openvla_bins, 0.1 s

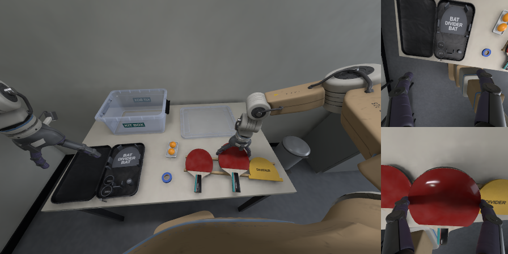R 218 139 646, -1 66 75, 100 7 -5, 126, tips 0 -78 144, 0 77 145. L -384 105 408, 0 67 74, 97 -19 18, 126, tips 0 75 146, 0 -74 147. Base. Head -15 48. Camera 1456, 0 -67 -74

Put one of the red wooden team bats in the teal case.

117 120 126 125 128 128 250 128 127 128 128 130 129 128 128 128 128 128 128 255 128 128 128 128 128 128 128 128 128 128 128
